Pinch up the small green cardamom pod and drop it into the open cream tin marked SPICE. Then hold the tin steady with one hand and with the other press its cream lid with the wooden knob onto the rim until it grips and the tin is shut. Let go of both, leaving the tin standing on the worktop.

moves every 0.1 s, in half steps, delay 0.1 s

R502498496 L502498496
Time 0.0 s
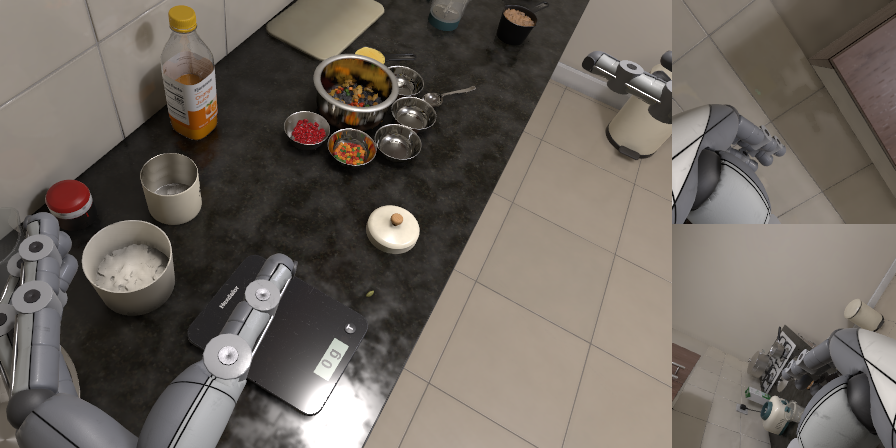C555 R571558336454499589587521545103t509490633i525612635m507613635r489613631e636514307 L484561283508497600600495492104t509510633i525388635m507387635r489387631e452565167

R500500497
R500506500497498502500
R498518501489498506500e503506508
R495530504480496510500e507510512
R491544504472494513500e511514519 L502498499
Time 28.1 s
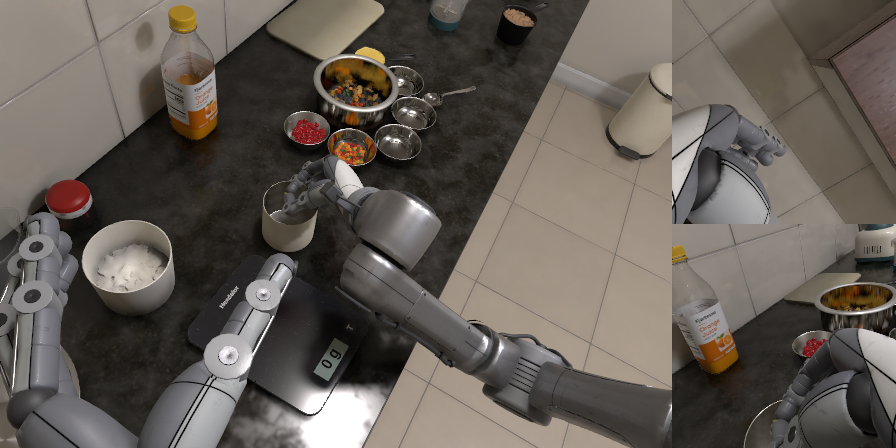C555 R502657369430570514519500598000t518543622i520559623m507549567r489547560e595678308 L484561283508497600600495492104t509510633i525388635m507387635r489387631e452564167

Rt500499500i500501500 L501544532492510506500
L502560546489514508500
R502496499t500499500i500501500 L502570556486518508500
R502494499t499496500i499503500m500499504r500499503 L500578560486520508500
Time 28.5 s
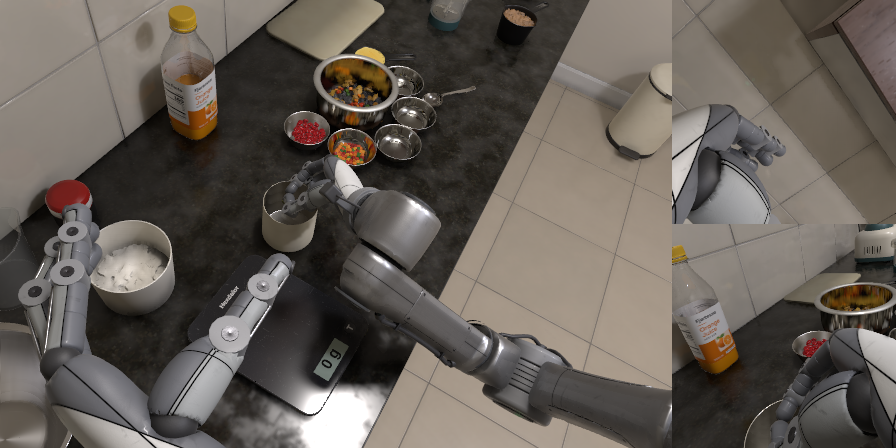C555 R502657369430570514519500598000t518542622i520560623m507549567r489547560e595678308 L484571291516504599599498485104t509510633i525388635m507387635r489387631e451569170

R503492498t499493500i499507500m500498507r500497506 L499584563484522509500e499534528
R518488494500504500500t498490500i498510500m500498508r500497507 L499586566484522509500e500526530
R537482493500506500500t498489500i498511500m499499508r500498507 L497584567484520509500
R551482492500508500500t498489500i498511500r500500505e520502500 L499586566483520510500
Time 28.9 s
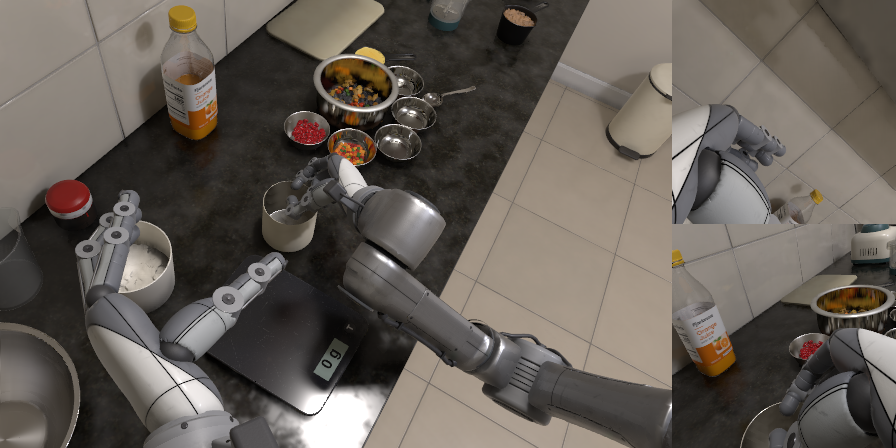C555 R505655369430570515521500598006t517534622i518568623m507547575r489544566e595678308 L484589305530516594595501469104t509510633i525388635m507387635r489387631e451576176

R558484492500510500500t499491500i499508500m499501504e529504499 L497586567483522510500
R568492492499510498500r500500502 L497584567483522510500
R574496490499510498500 L496584568483520510500e514520559
R579500489499512498500 L497584567484520512500e516526562
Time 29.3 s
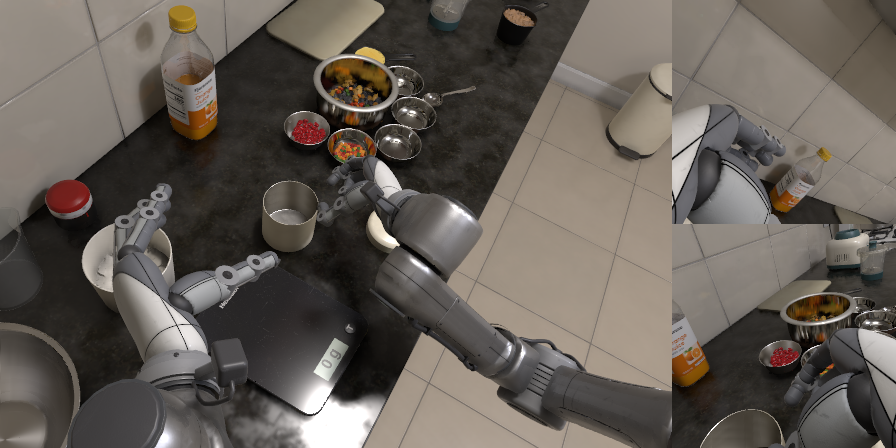C555 R518653368432570520528500596022t515524622i517578623m506547580r489544571e601679307 L484608320543529586589503455104t509510633i525388635m507387635r489387631e452580186

R579506489500514497500 L497586567486520511500e522520566
R579510489500512497500 L498586568484520509500e531502579
R579514489499512498500 L500586570483520510500e545478594
R577516490500512500500 L504582569483520510500e561460609
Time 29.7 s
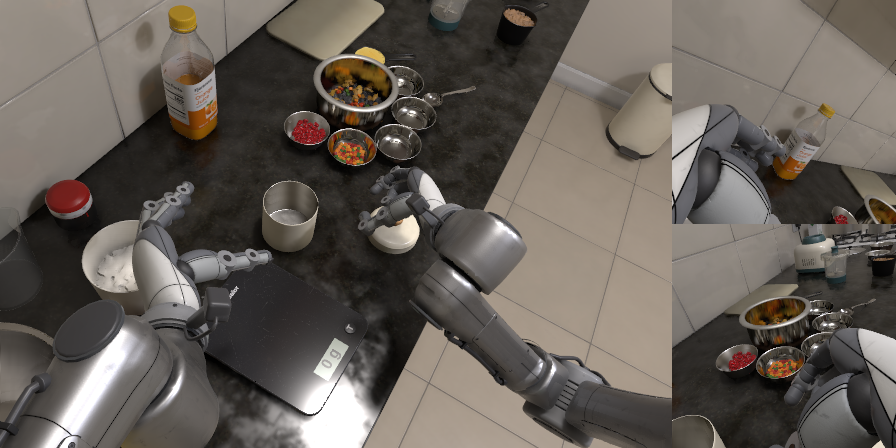C555 R534654366434571525536500593022t515524622i517578623m506547580r489543571e611682302 L483628335553542574581503441104t509510633i525388635m507387635r489387631e456584200

R572522489500512500500 L504582566486520511500e580454618
R562524489500510500500 L507576560486518511500
R553526491500510497500 L509570553486516511500
R540526493 L513556540490510507500
